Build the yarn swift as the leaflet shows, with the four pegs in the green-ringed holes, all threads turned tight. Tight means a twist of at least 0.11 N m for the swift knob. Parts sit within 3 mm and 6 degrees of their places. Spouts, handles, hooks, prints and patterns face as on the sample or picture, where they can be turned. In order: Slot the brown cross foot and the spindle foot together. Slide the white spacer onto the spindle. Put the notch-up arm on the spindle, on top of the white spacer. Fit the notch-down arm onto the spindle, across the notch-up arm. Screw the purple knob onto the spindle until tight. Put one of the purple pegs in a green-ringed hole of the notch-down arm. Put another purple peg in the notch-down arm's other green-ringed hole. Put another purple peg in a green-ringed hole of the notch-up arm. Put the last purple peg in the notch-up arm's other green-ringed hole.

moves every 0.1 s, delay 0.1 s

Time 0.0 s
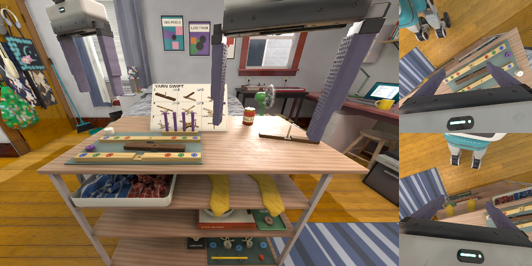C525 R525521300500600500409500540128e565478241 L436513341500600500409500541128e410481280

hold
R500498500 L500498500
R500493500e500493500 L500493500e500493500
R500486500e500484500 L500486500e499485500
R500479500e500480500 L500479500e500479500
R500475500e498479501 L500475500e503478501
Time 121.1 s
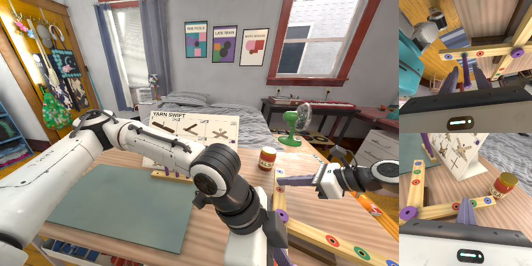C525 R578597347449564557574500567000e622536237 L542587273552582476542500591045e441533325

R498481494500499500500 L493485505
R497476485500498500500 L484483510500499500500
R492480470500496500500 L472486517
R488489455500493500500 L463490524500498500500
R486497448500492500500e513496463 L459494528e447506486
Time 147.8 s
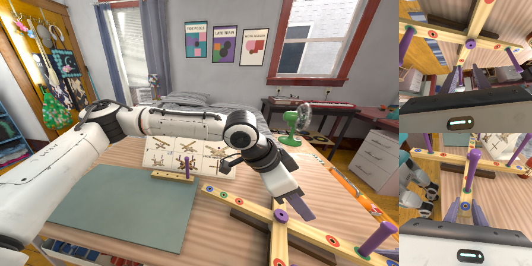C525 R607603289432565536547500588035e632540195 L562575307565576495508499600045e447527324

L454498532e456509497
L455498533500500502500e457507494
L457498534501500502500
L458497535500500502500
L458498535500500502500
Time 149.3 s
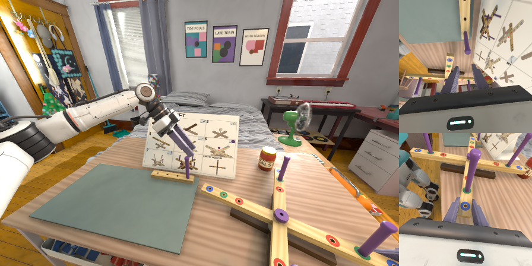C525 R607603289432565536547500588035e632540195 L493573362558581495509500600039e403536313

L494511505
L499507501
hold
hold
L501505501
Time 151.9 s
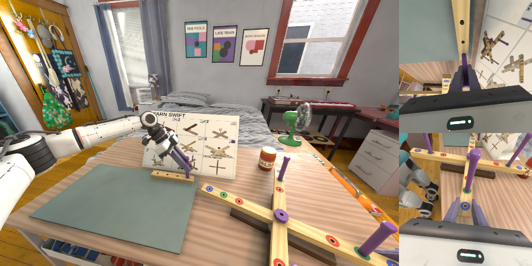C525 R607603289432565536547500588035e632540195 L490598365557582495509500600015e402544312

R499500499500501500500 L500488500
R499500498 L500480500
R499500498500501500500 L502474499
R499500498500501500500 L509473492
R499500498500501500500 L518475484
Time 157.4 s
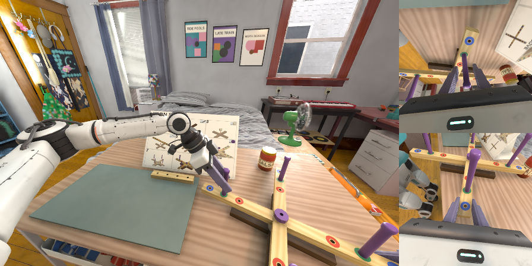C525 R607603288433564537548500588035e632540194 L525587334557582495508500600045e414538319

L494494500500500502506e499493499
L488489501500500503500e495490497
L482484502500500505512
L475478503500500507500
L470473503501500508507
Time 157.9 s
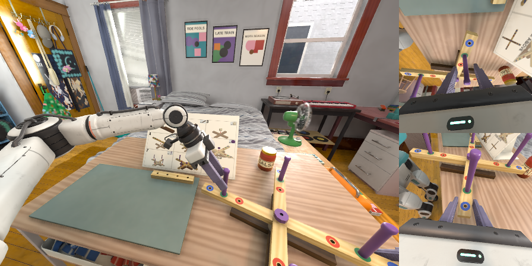C525 R607603288433564537548500588056e632540194 L520582334553585495508500600057e412534318

L468472502501500509500
L469473502501500509505
R500496500 L474476503500501507500
R500490500 L479481502500501506500
R500482498 L485488501500500504500
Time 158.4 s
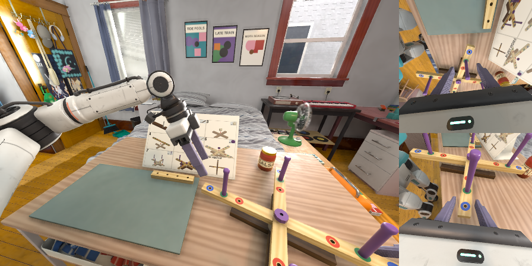C525 R607603288433564537548500588059e632540193 L504568336540592497508500600069e409527315

R501474494500500500506e499494492 L492493501500500503500
R503469484e497494481 L496497501
R504469474500500500510
R505476471
R504484474
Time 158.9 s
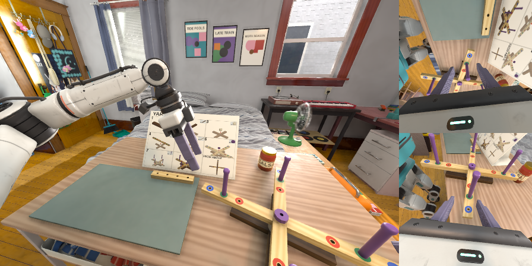C525 R608588281433564537549500587069e631538185 L499564336536593497509500600069e408526314

R503490482 L501500500
R502495489
R501498495
R500500498
hold
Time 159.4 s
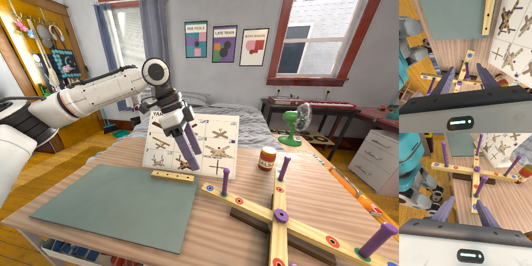C525 R609583273433564537549500587069e629541177 L499564336536593497509500600069e408526314

hold
hold
hold
hold
hold
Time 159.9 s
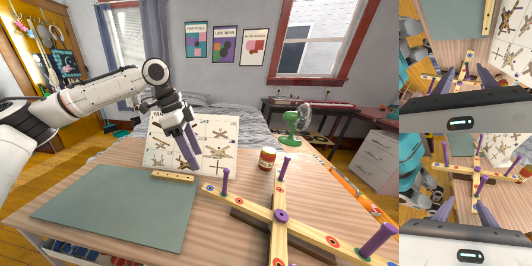C525 R609583272433564537548500588069e629541177 L499564336536593497509500600069e409526314

hold
hold
hold
hold
hold
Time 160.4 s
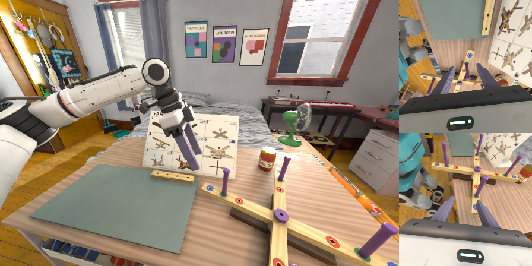C525 R609583272433564537548500588069e629541177 L499564336536593497509500600069e409526314

done
